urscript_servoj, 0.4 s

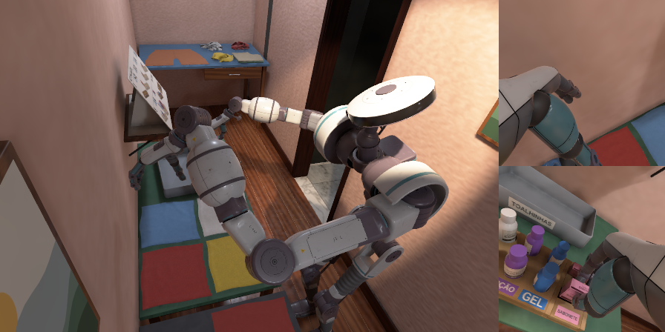R joints -15 59 47 86 81 -60 -27, 443 -840 81, 0 0 -100, 100 -4 0, 15, tips 21 38 153, 30 73 155, 6 75 154. L joints 101 9 -53 89 41 -108 56, 784 -101 446, 0 0 -100, -100 0 0, 119, tips 22 14 152, 30 -130 154, 6 -130 154. Torso joints 495. Base. Camera 758 682 1110, -26 -74 -62, -96 28 7
servoj([-0.2603, 1.0287, 0.8132, 1.4978, 1.4162, -1.0523, -0.4772]) # right
rq_move(223) # right
set_thumb([0.021, 0.038, 0.153]) # right
set_index([0.030, 0.073, 0.155]) # right
set_middle([0.006, 0.075, 0.154]) # right
servoj([1.7618, 0.1616, -0.9186, 1.5593, 0.7076, -1.8865, 0.9714]) # left
rq_move(0) # left
set_thumb([0.022, 0.014, 0.152]) # left
set_index([0.030, -0.130, 0.154]) # left
set_middle([0.006, -0.130, 0.154]) # left
set_torso([0.495])
set_base([0.000, 0.000, 0.0000])

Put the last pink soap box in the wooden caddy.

servoj([-0.2441, 1.0212, 0.7766, 1.4820, 1.4074, -1.0247, -0.4772]) # right
rq_move(255) # right
set_thumb([0.024, 0.054, 0.149]) # right
set_index([0.029, 0.062, 0.152]) # right
set_middle([0.005, 0.071, 0.153]) # right
servoj([1.7632, 0.1575, -0.9209, 1.5513, 0.7062, -1.8836, 0.9697]) # left
